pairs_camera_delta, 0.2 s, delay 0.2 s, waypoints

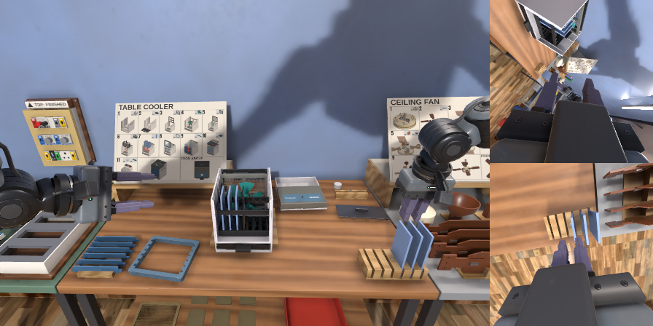R 398 123 662, 4 81 59, 100 -1 -5, 15. L -198 54 549, 70 2 71, 4 -100 -1, 44. Base. Camera 608, -3 -90 -44

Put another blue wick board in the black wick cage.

R: position x=+5 y=+7 z=+2 rotation rx=-0.7 ry=-0.3 rz=-0.2 | L: position x=-1 y=+1 z=+0 rotation rx=-0.1 ry=-0.4 rz=-0.1 | base forward=+0 left=+0 turn_left=+0.0
